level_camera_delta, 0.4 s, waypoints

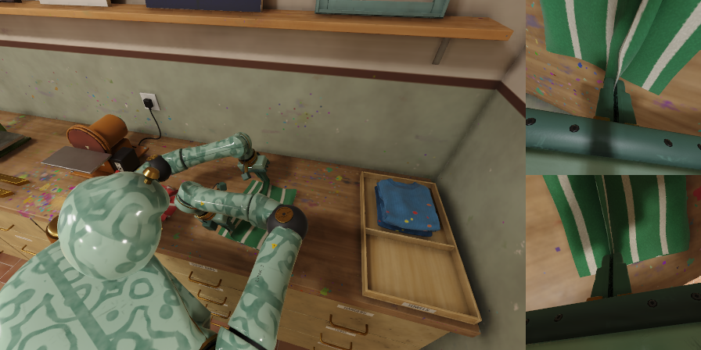R -119 692 483, 41 90 14, 87 -34 -36, 2. L -2 688 719, 42 90 13, -86 35 37, 2. Base. Camera 738, -1 68 73, 100 1 0

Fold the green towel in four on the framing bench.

R489520504494501495510 L500519503494501494515 B500500500
